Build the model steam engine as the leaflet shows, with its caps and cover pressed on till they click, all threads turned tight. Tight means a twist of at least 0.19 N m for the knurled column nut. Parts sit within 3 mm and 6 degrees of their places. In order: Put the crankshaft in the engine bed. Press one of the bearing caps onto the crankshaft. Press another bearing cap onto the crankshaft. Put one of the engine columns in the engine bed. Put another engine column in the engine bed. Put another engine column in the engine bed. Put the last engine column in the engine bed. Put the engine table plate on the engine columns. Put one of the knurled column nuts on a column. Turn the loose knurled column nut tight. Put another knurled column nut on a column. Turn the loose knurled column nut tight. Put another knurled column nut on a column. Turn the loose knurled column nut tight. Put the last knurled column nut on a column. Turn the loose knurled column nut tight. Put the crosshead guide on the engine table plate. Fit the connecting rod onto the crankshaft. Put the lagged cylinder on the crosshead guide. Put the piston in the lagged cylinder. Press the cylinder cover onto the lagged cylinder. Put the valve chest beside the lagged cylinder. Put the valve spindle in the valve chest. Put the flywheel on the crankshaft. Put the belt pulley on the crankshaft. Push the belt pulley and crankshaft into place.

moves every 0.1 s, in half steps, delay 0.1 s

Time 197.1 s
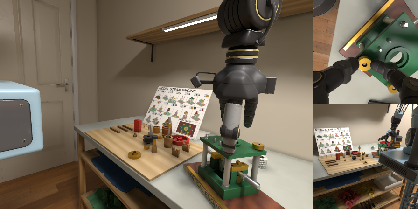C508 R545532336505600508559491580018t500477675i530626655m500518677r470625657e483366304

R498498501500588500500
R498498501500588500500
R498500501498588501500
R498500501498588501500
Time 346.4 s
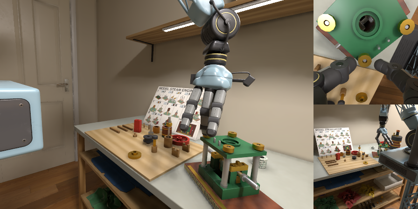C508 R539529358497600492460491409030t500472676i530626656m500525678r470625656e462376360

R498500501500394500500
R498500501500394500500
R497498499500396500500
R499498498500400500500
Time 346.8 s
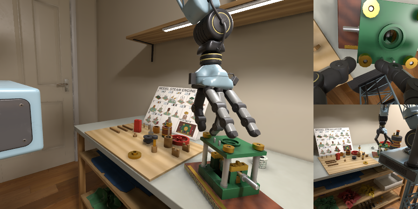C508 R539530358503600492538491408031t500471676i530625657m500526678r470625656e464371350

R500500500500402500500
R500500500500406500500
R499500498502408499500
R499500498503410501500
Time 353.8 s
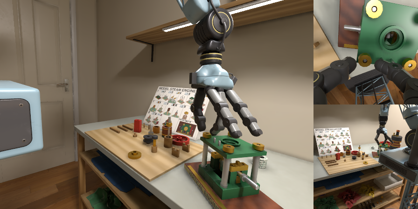C508 R539529358504600492543491410030t500472676i530625657m500526678r470625656e464371351

R499500498502402499500
R500502500502406499500
R500500500500408500500
R499498498500410500500
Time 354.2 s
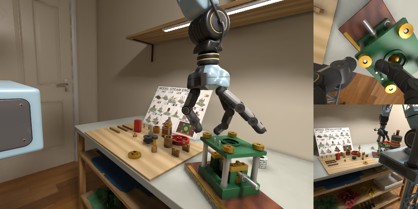C508 R539530358508600496592491462031t500472676i530625657m500526678r470625656e467368340

R499500498501410502500
R499500498501410502500
R502500499500410500500
R500500500502410499500
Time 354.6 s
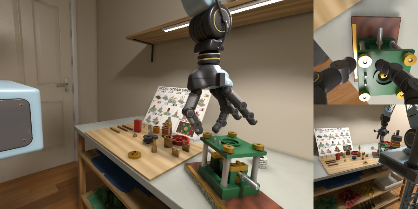C508 R539530359508600502596491528031t500472676i530625657m500526678r470625656e472366330

R499500498501410502500
R501500497501410502500
R502500499500414500500
R502500499502422499500
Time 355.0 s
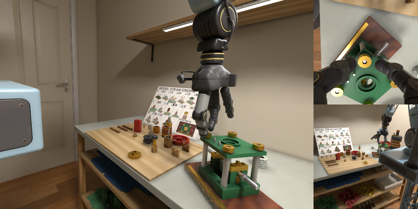C508 R539530358505600507557492582031t500472676i530625657m500526678r470625656e478366320

R500506500501448502500
R500516500501478502500
R498518501
hold
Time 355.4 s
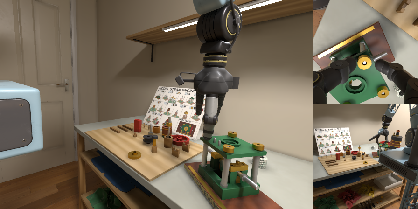C508 R539532359502600508528491596031t500472676i530625657m500526678r470625656e482367314

hold
hold
Rt500499500i500501499m500496500r500501499
Rt500501500m500482495
Rt500509500m500482495
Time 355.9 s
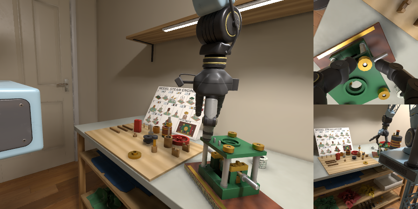C508 R539532358502600508529491595030t500472676i530625657m500526678r470625656e483368315

Rt500513500m500482495
Rt500511500m500481493
Rt500512499m500480491
Rt500512497
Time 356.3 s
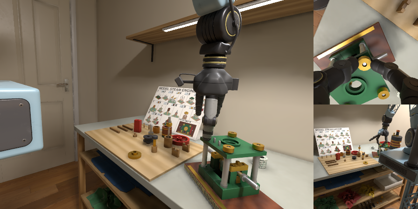C508 R539532359502600508529491595019t500476677i530626656m500518677r470626655e483368315

Rt500513495
Rt500513492
R500506500t500514490
Rt500514490
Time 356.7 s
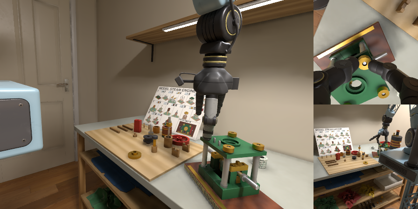C508 R539531358503600509529491595014t500476677i530626656m500514674r470626655e483367314

hold
R500506500500504500500
R500506500500528500500
R499508498500556500500
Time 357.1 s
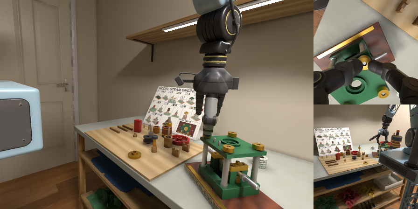C508 R539531359503600509530491595006t500484670i530626656m500513674r470626655e483367314

R499508498498576501500
R499508498498588501500
R499508498500592500500
R497508499500594500500
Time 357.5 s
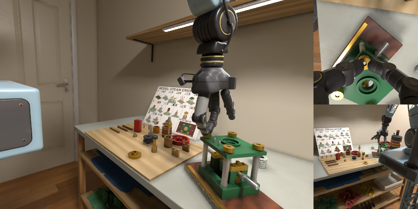C508 R539531359506600506572491568005t500485669i530626656m500513674r470626655e478366322

R497508499500594500500
R497508499498594501500
R497506499498594501500
R497506499498594501500
